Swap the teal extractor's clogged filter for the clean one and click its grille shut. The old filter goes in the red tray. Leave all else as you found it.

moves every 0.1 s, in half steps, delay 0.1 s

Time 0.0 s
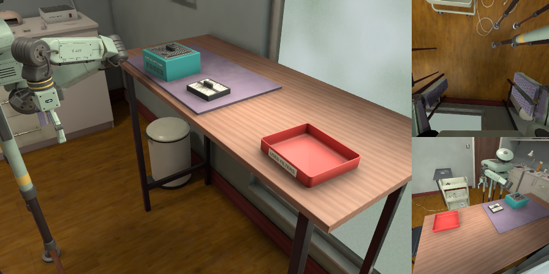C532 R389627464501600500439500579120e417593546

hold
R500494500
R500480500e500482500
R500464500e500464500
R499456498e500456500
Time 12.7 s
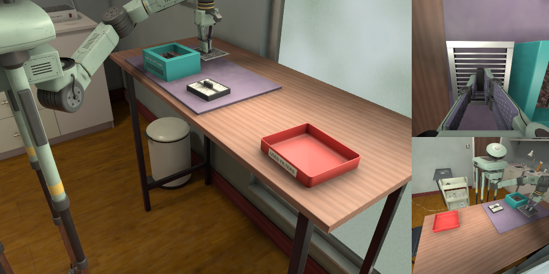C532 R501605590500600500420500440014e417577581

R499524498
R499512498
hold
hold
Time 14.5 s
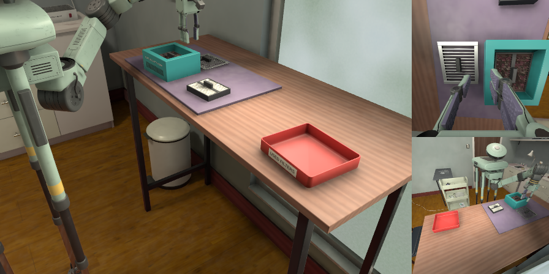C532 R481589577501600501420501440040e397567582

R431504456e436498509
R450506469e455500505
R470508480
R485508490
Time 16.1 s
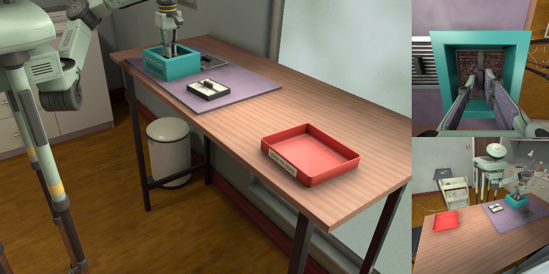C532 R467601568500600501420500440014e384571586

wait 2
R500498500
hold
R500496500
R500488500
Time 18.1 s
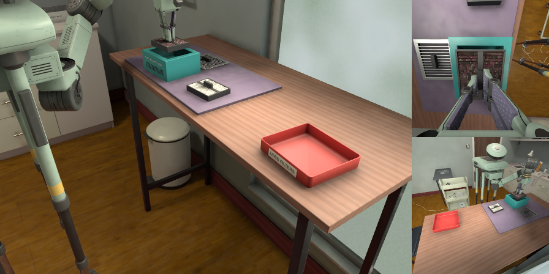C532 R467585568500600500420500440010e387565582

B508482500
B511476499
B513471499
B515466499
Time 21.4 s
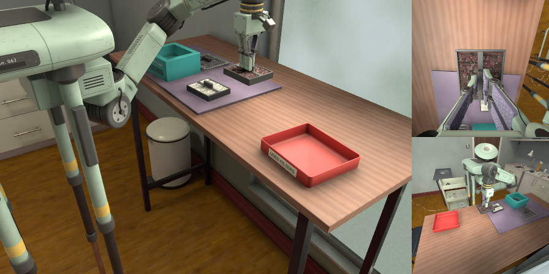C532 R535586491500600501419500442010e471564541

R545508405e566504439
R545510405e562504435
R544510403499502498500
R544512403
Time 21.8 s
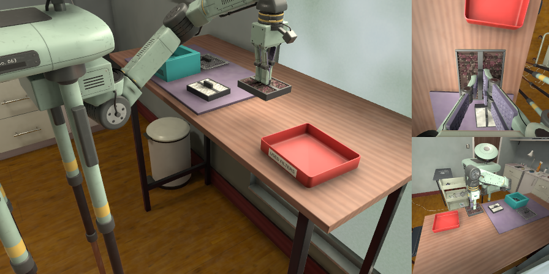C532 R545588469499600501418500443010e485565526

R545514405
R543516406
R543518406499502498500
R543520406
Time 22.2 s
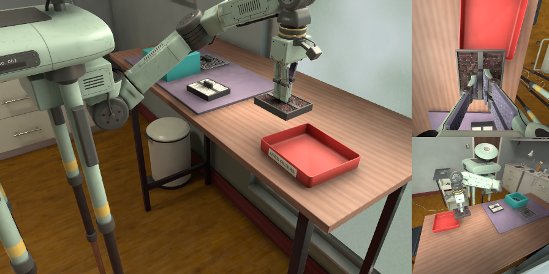C532 R554592448500600500418500443010e495567507

R545522405
R543524413
R537522424
R527518443
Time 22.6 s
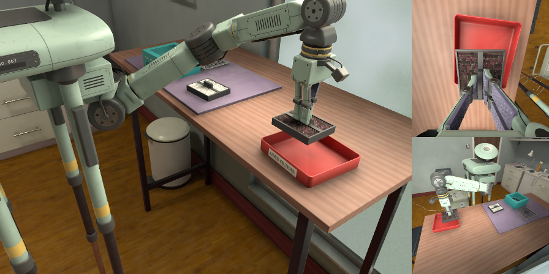C532 R562596431500600500418500443010e501570490

R519512464500502500500
R511506482
R505504493
R503502498
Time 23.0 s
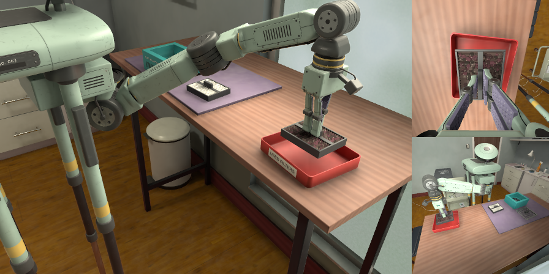C532 R565598423500600500417500444010e503573478

hold
hold
hold
R498510501
R498522501
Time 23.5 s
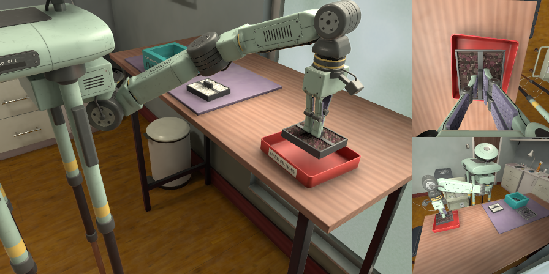C532 R565598423500600500417500444010e503573478

R500540500
R502550499
R500544500
R501530502500500500510
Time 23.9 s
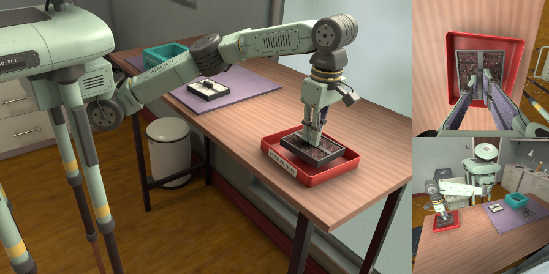C532 R565606423500600500417500444010e504576482

R500516500
R500508500
hold
hold
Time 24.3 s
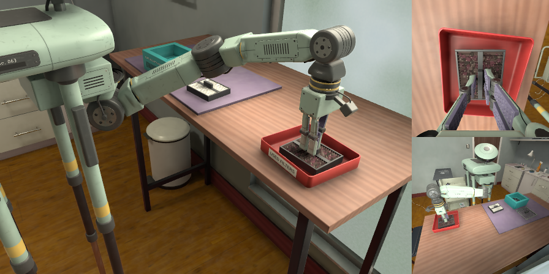C532 R565611423500600500417500444019e505578485

R500500500
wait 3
R500490500500500500520
R500476500
R500458500
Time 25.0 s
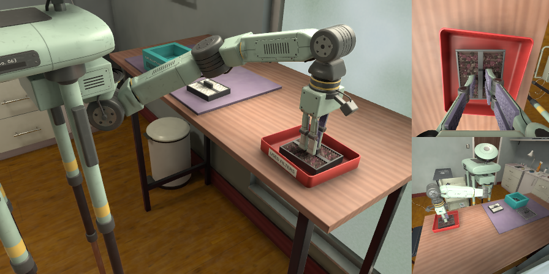C532 R565609423500600500417500444020e505577484

R500446500
R500454500
R500470500
R500486500
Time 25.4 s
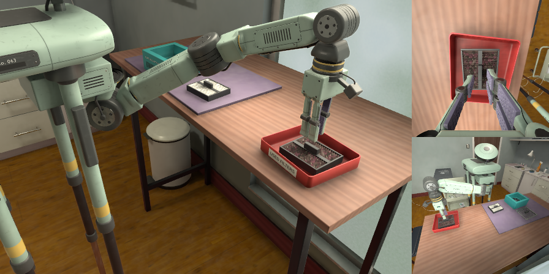C532 R565599423500600500417500444034e503573478

hold
hold
hold
B499502500
B496508500
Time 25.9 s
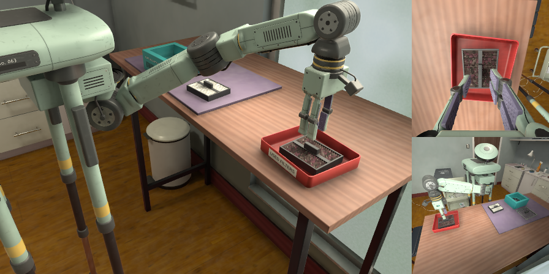C532 R565599423500600500417500444040e502573478

B492517500
B488525500
B484532500
B482535500
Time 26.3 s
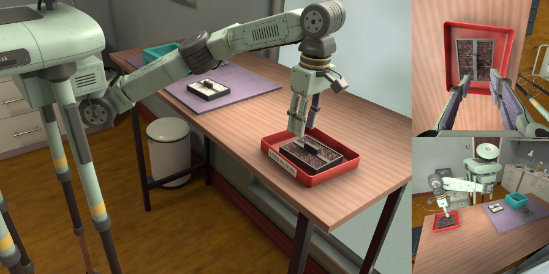C532 R555599429500600500417500444040e493573483

B482536500
B482536500
B484533500
B487526501
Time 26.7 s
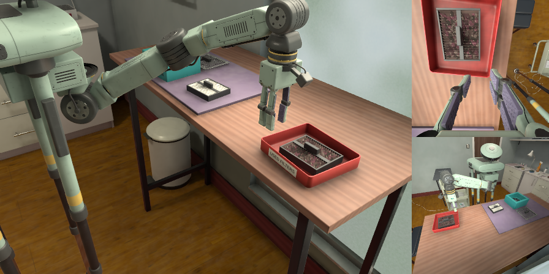C532 R539598436500600500417500444040e477573491

B491519501
B494512500
hold
hold
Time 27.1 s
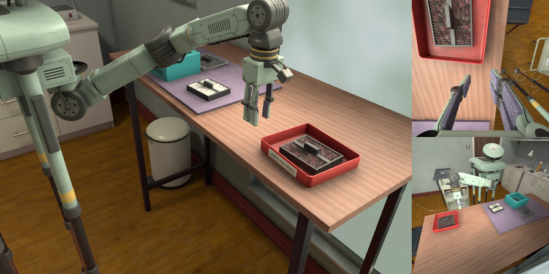C532 R533598440500600500417500444040e471573494

hold
hold
hold
hold
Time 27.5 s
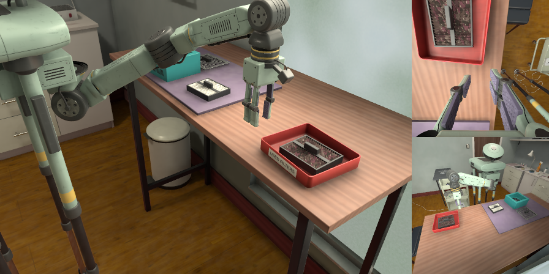C532 R534598439500600500417500444040e471573494

hold
R495498512
R490496527
R480494550500498500500
R471492570
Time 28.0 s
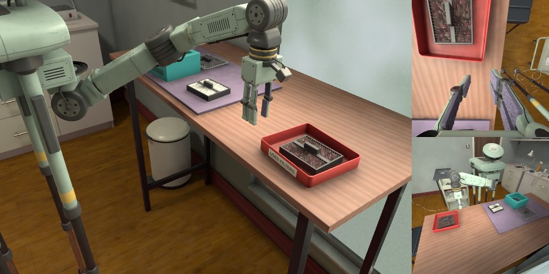C532 R532598443500600500417500444040e471572502

R466490586498498501500
R464490594498496501500
R461490601
R460492599501498502500
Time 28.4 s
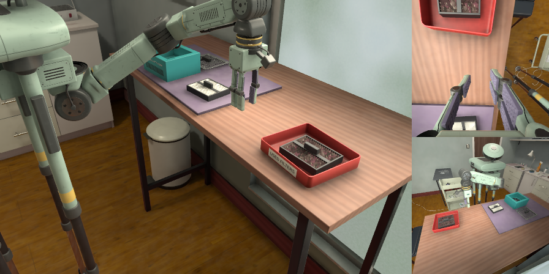C532 R525596462500600500418500442040e465569525

R458494600501496502500
R461496596
R461500601498498501500
R460502599498498501500
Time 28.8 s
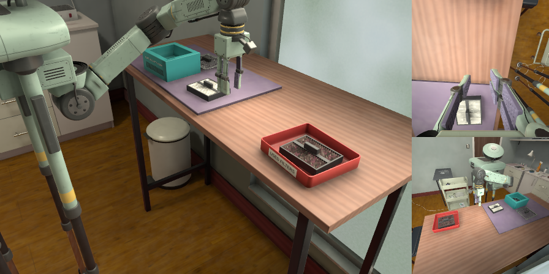C532 R516596484500600500420500441040e454568545

R462506598501496502500
R462510598501496502500
R464514590
R468516581501498502500
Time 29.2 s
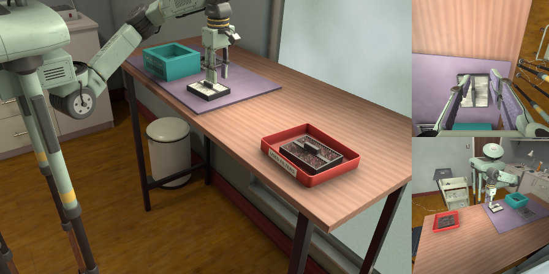C532 R508597505500600500421500439040e441571561

R477514557
R485512538
R491508521
R497504511500498500500
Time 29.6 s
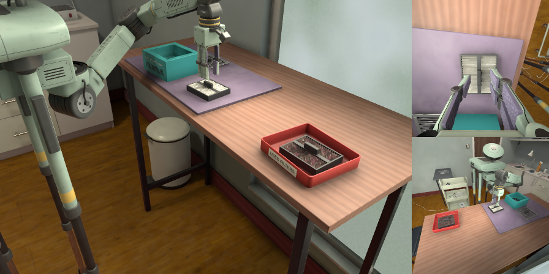C532 R503600517500600500422500438040e435574567

R499500503
hold
hold
hold
R498514501
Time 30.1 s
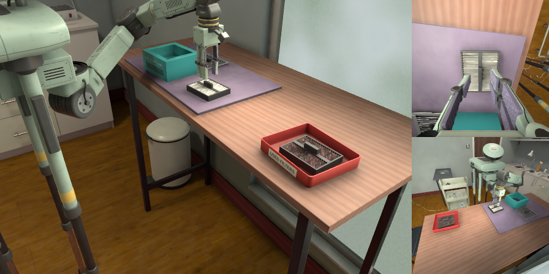C532 R503601517500600500422500437040e435574567

R498530504500500500460
R498540504
R499540503
R498528501
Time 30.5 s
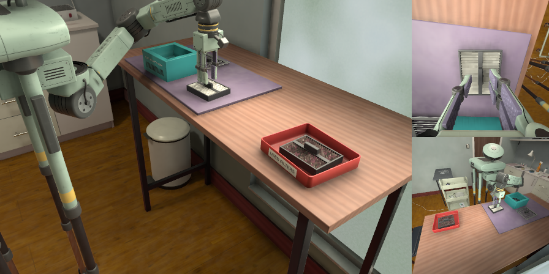C532 R503606518500600500422500437033e434576569

R500510500
hold
R500500500
hold
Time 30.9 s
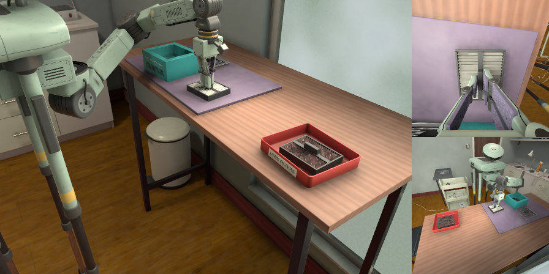C532 R503610518500600500422500437010e434578570

hold
R500498500
R500494500
R498484501
R498472504
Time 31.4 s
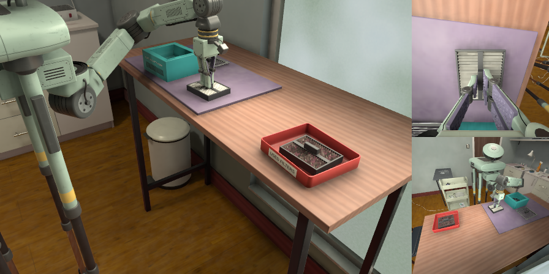C532 R503609518500600500422500437010e434577570

R491448512
R483428523
R474422538
R462428554
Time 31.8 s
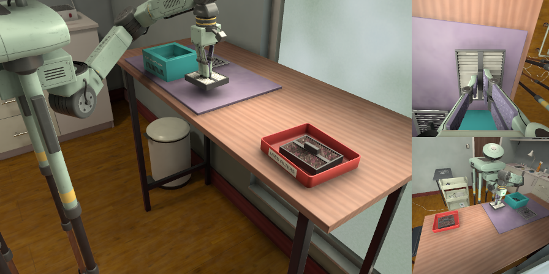C532 R500596522500600500422500437010e430572569

R452448569501502502500e442480515
R445470580e421480520
R440486585500502500500e413488522
R439496586e413496522
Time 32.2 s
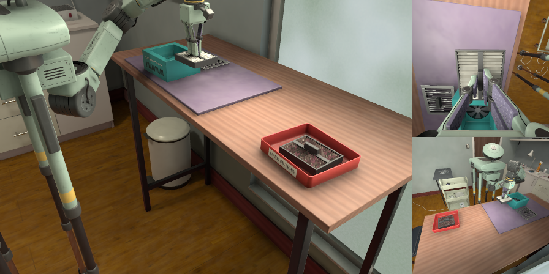C532 R489586538500600500421500438010e414568573

R439500586501502502500e416500518
R439500586501502502500e419498512
R442500584e422498505
R448500574500502500500e434498501
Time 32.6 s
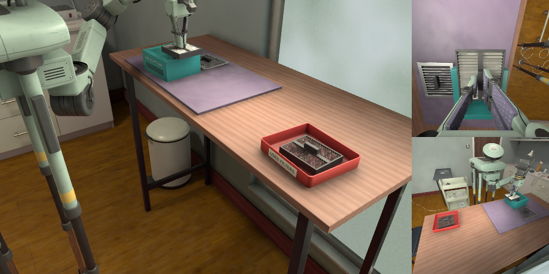C532 R476586557500600500421500439010e396568576

R461500557e453498499
R475500537e471498498
R486500520
R493500508
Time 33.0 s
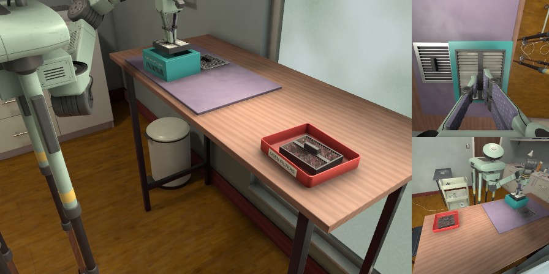C532 R468586568500600499420500440010e388568576

R499504503
R500506500
R500504500
R500502500
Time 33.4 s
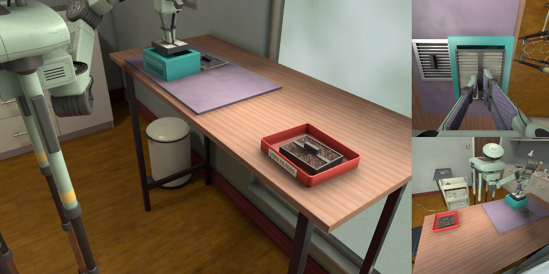C532 R467587569500600500420500440010e388569576

hold
hold
R500512500
R499524498
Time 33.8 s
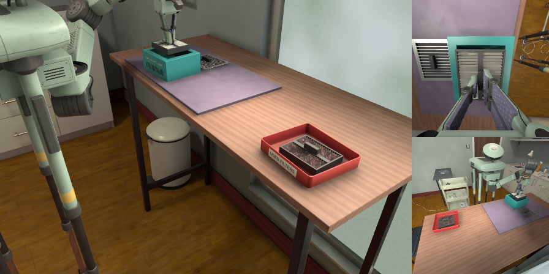C532 R467588569500600500420500440010e388569577

R499534498
R499540498
R500538500
R500532500
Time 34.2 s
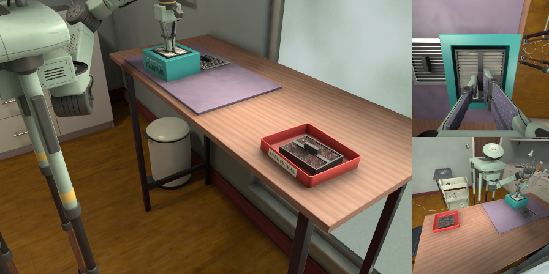C532 R467596568500600500420500440010e386573579

R500530500
R500530500
R501532502
R500528500
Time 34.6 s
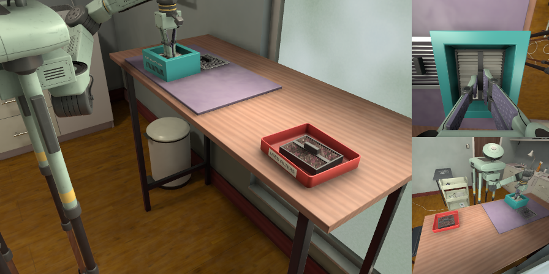C532 R467601568500600500420500440010e385576580

R500524500
R500522500
R500514500
R500506500499500503510
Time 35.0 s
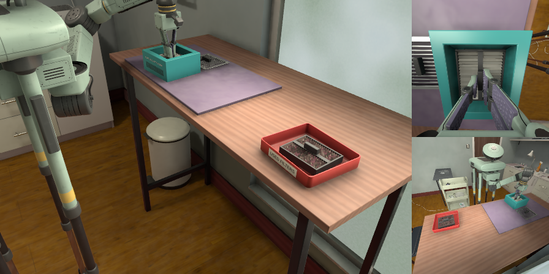C532 R467601568501600500420501440009e384576580

R500502500
R500500500
hold
hold
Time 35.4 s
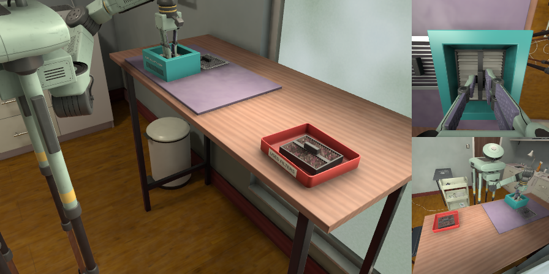C532 R467601568500600500420500440020e385576580

hold
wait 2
R500486500500500500520
R501470502
R504446502
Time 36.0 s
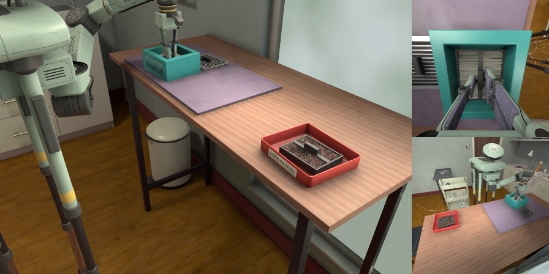C532 R467600568499600500420500440021e385575580

R509432504
R528440516
R550464531e551474485
R573486546e568482486
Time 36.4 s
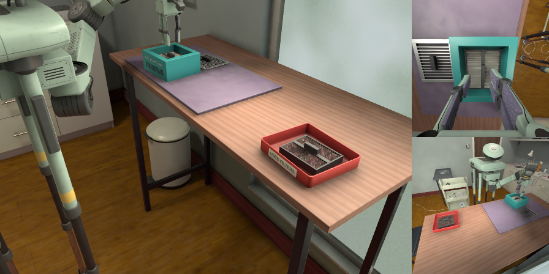C532 R472586571500600500420500440040e394568576

R586500554e584494489
R589524555e582510494
R582548550
R568566542
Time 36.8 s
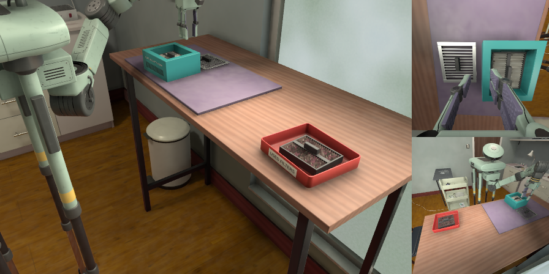C532 R490588582499600499420499440040e412569574

R557574534
R540562525
R526542517
R514522508
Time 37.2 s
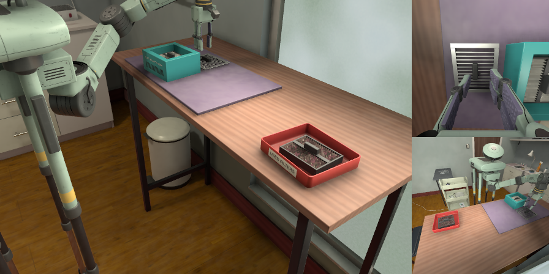C532 R500601589499600500420499440040e418576576

R507512505
hold
hold
hold
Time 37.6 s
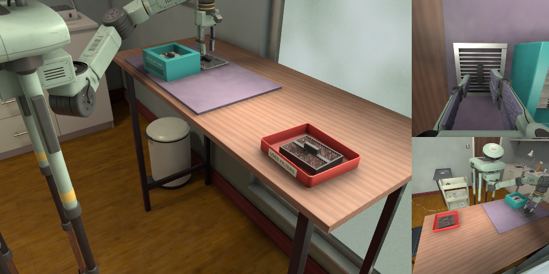C532 R502604590500600500420500440040e419576576

R500514500
R499528503500500500460
R499540503
R501542502
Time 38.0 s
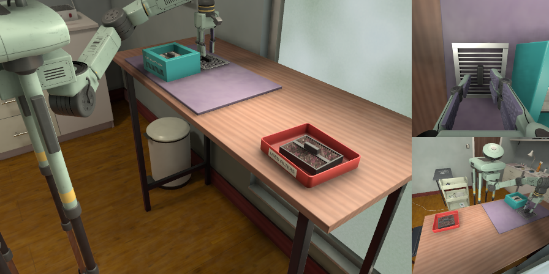C532 R502608590500600500420500440036e417579578

R501528502
R498512501
hold
hold
